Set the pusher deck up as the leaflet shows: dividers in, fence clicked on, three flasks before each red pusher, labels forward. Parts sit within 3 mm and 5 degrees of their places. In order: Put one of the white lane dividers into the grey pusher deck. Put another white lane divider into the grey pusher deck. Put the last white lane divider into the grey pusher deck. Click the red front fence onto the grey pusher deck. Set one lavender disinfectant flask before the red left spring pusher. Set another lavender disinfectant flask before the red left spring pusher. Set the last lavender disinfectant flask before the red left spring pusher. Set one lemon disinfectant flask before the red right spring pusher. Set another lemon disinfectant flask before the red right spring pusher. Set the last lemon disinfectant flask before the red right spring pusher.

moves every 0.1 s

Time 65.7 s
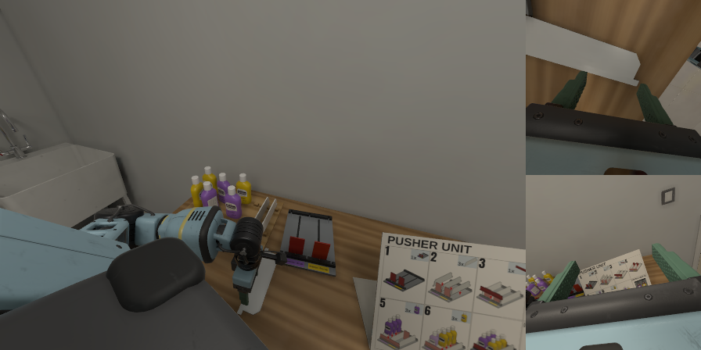C531 R625524220531508595595507468110e608594148 L492643329499600500470500405076e415586332 E541531

L503498506500518500500
L504498506500519499500
L504498505500519500500
L503497505500518500500
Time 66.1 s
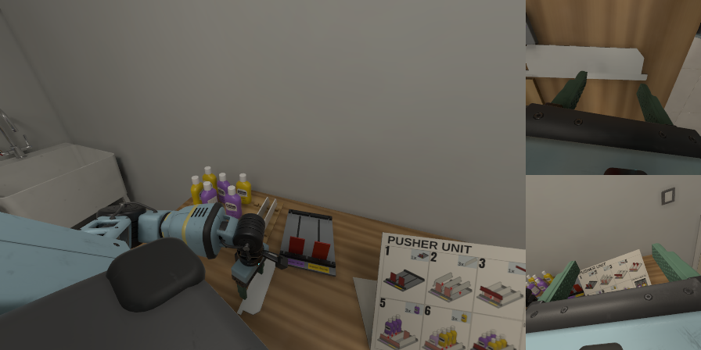C531 R625524220531508595595507468110e608594148 L494642331500600500445500416076e417585333 E541531

L503497505500519500500
L503498506500519500500
L504498506500518500500
L504498506500518500500
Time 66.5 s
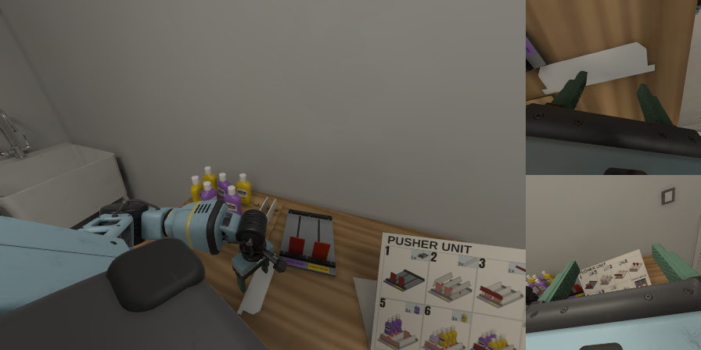C531 R625524220531508595595507468110e608594148 L495641334500600500424500435076e418584334 E541531

L503498505500519500500
L503497505500519500500
L503497505500519500500
L504498506500519500500
